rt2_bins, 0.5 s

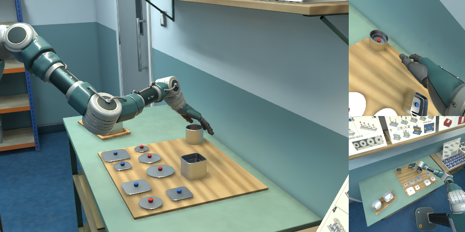R 263 -672 941, -1 8 -100, 46 -88 -7, 31, tips 68 88 87, 32 130 108, 6 139 116, -21 132 110, -46 111 95. Base. Camera -1221 -682 1510, 95 4 -32, 3 -100 -2

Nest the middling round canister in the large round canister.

0 132 129 129 128 128 129 165 128 128 128 128 128 128 128 130 127 128 128 128 128 128 128 128 128 128
